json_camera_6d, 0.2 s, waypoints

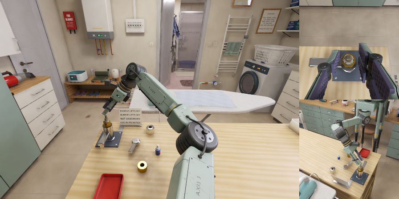R -212 49 682, -63 69 36, 2 -45 89, 34. Camera 546, 0 -89 -45
{"arm": {"position": [-0.212, 0.049, 0.682], "rotation": [-0.776, -0.568, -0.276, 0.016, -0.454, 0.891], "gripper": 0.034}}

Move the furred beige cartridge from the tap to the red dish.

{"arm": {"position": [-0.216, 0.062, 0.689], "rotation": [-0.778, -0.568, -0.270, 0.021, -0.453, 0.891], "gripper": 0.032}}
